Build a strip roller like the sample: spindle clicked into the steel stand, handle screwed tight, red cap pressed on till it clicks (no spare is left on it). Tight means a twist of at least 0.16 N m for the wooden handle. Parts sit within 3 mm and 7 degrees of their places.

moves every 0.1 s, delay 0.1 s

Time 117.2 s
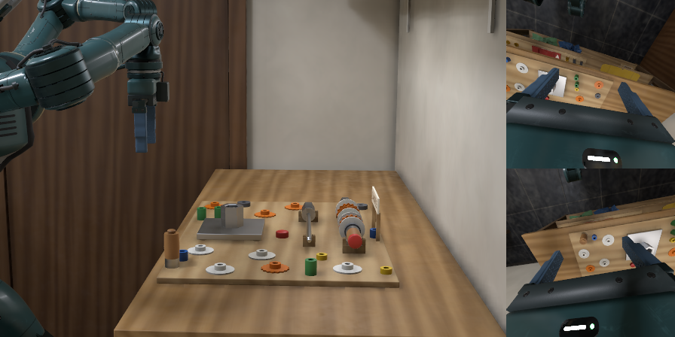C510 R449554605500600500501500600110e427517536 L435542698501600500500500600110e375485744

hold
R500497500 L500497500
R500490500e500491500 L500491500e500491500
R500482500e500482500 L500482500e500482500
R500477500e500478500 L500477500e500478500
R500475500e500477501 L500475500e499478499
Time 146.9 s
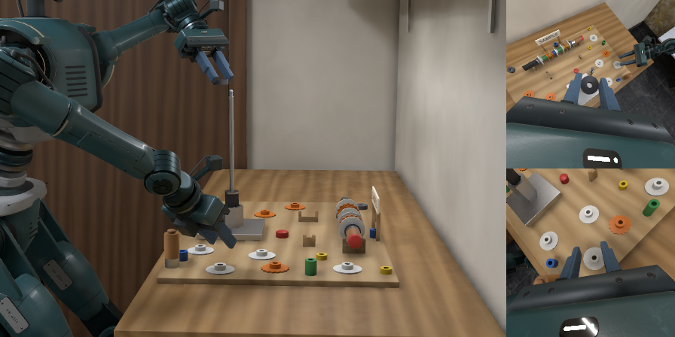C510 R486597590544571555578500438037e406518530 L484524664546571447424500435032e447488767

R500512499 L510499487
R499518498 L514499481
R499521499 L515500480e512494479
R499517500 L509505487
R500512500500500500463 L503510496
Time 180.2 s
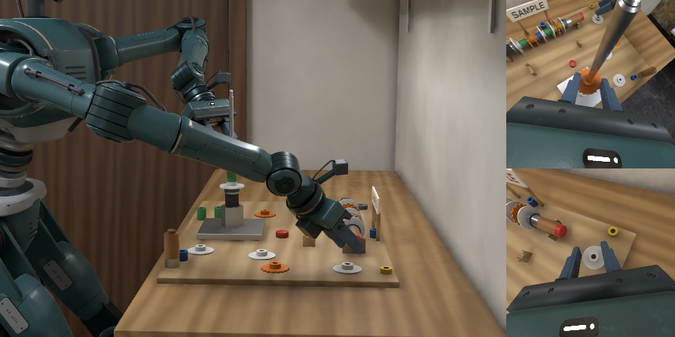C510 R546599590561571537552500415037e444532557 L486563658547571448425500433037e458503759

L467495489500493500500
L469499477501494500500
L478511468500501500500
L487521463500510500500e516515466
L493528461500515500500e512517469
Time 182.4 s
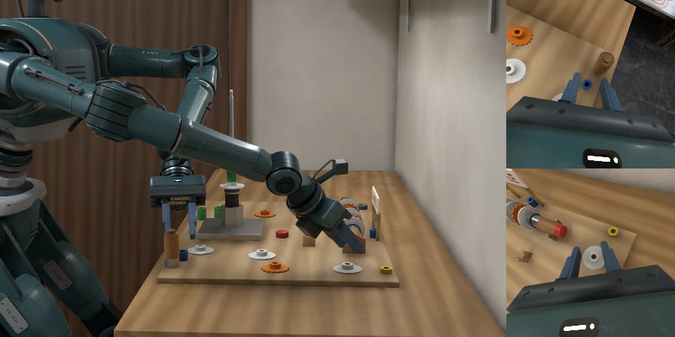C510 R546599590561571537552500415037e444532557 L466597605511571430401500484037e470520706

L501510497
L501514497
L501516498
L500514499
L500511500500500500463
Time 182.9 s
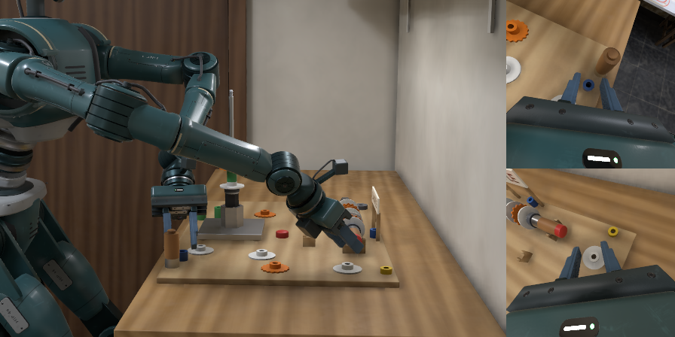C510 R546599590561571537552500415037e444532557 L467603604511571430401500484037e469525705

L500507500
L500503500
hold
hold
hold
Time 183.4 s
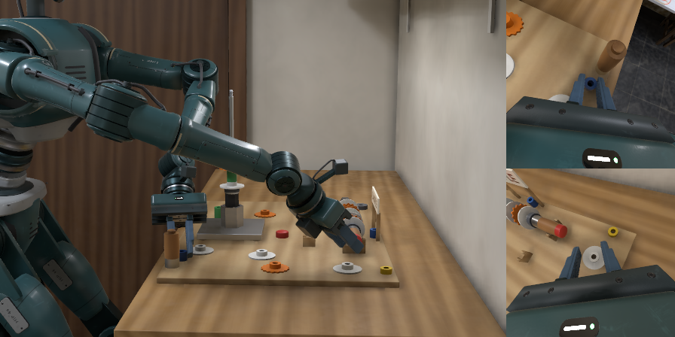C510 R546599590561571537552500415037e444532557 L467606604511571430401500484021e469528705

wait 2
L500491500
L501480501
L503466506500499500500
Re500500500 L504456511500497500500e504463514
L505451516500495500500e502459518
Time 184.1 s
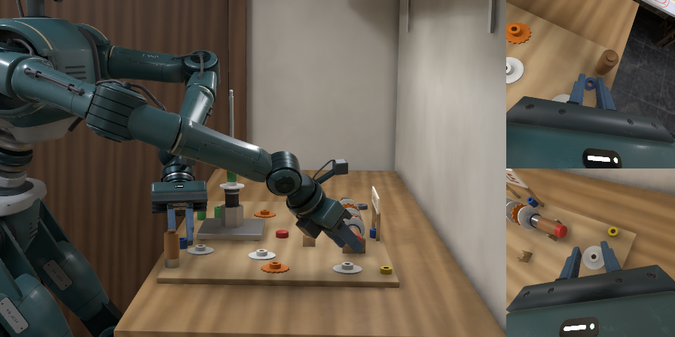C510 R546599590561571537552500415037e444532557 L467597605512571430401500483021e470521707

L505451518500493500500e499459519
L505451520501493500500e496458521
L506450520501493500500e493457522
L506450520500493500500e489456522
L506450520500494501500
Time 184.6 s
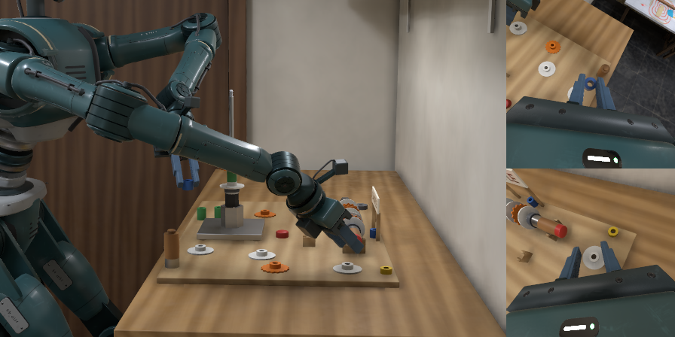C510 R546599590561571537552500415037e444532557 L470570615520571432404500472021e468498719

L506450520501494501500
L506449520500493500500e479460523
L506451520500493500500
L507450519501493500500
L507450520501493500500
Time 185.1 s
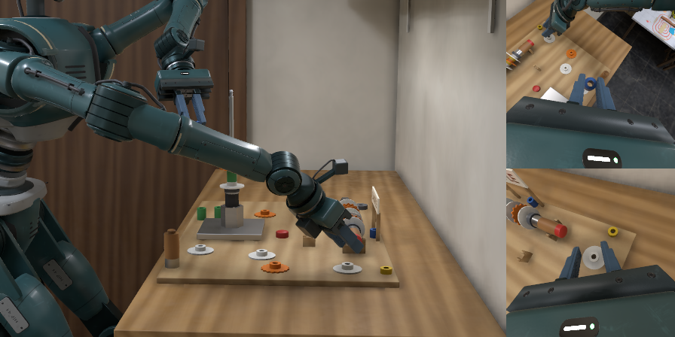C510 R546599590561571537552500415037e444532557 L472542627528571435408499460021e458476732

L506451520500494500500
L506451520500494500500
L506453520500493500500e481488519
L507463521500493500500
L509477524500493500500
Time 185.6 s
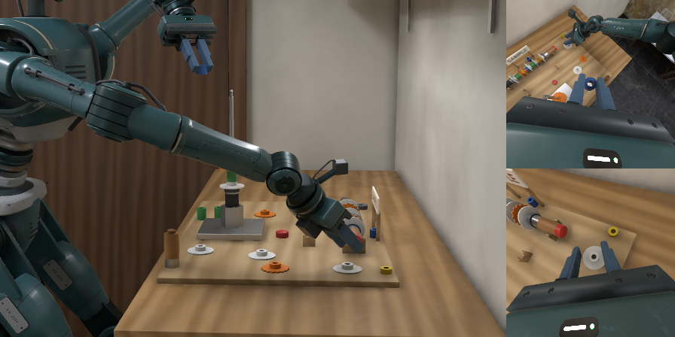C510 R546599590561571537552500415037e444532557 L475514638536571439414499449021e447467745

L512495527500493500500
L513510530500494500500
L514524532501494500500
L514533532501494500500
L511528524500495500500e496511516
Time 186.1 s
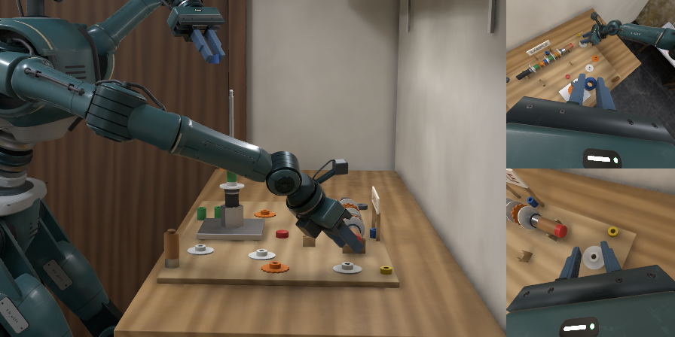C510 R546599590561571537552500415037e444532557 L482515655544571445422500438021e442472760

L507519516500497500500e496506510
L503508508
L501503502500499500500
hold
hold
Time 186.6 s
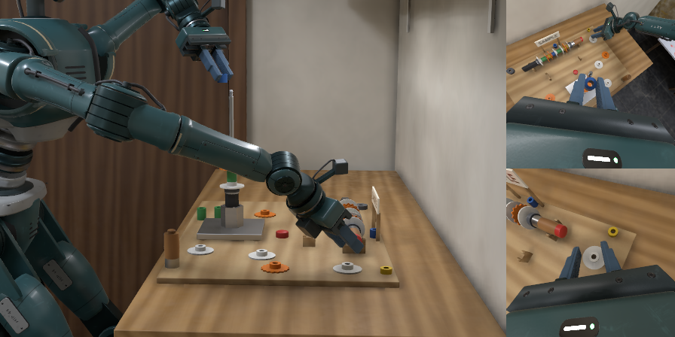C510 R546599590561571537552500415037e444532557 L485523662546571447425499434021e441474762

hold
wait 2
R500508500 L505500494
R499517500 L510501489
R499519500 L512503486
R500515499500500500463 L511505486
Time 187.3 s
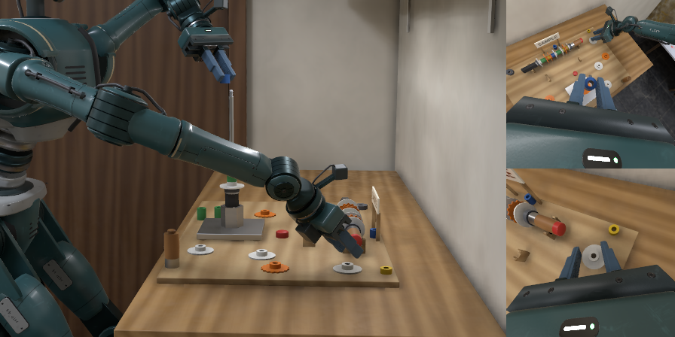C510 R546602590560571537552500415037e444535558 L487523659546571447425499434021e443474760

R500509500 L506508492
R500504500 L502511498
L500513500
L499516500
L499527500e507506497
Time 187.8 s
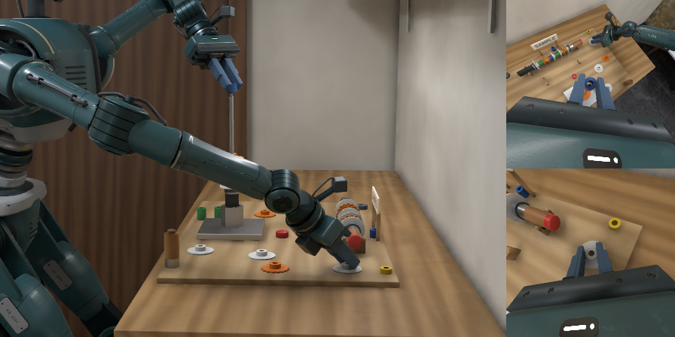C510 R546607590560571537552500415021e445538560 L490528655546571447425499434021e447475756

L499539500e511511495
L500555500e518521493
L499546500e517524496
L499542500e516526497
L499538499500501500517e514526497
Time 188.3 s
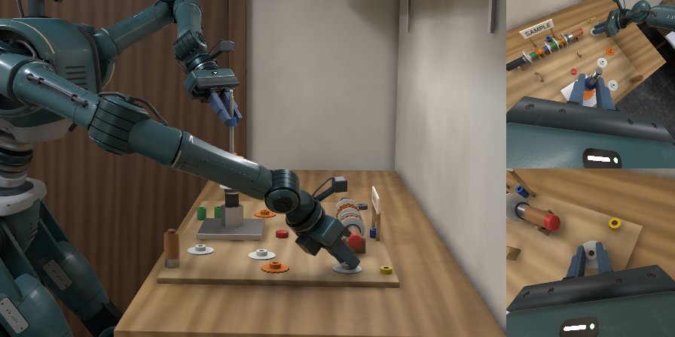C510 R546607590560571537552500415021e445538560 L490548655546571447425500434021e454483753

L498527499e510519498
R500500500 L499514500e505511499
L500505500e502504500
Le500500501
L500500500
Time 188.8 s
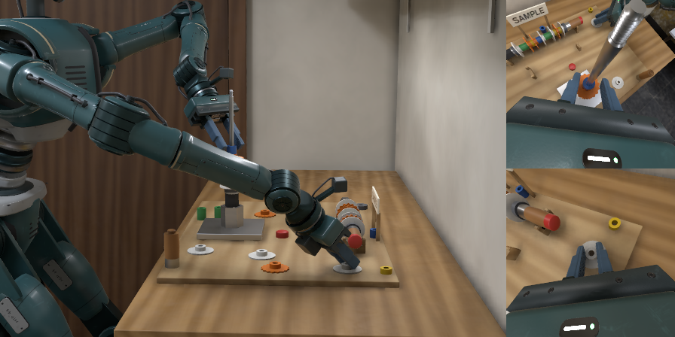C510 R546607590560571537552500415021e445538560 L490561655546571447424500435038e458492753

hold
hold
hold
R500492500 L494499507
R499481501 L488499515500499500500
R493469506 L485504521500494500500
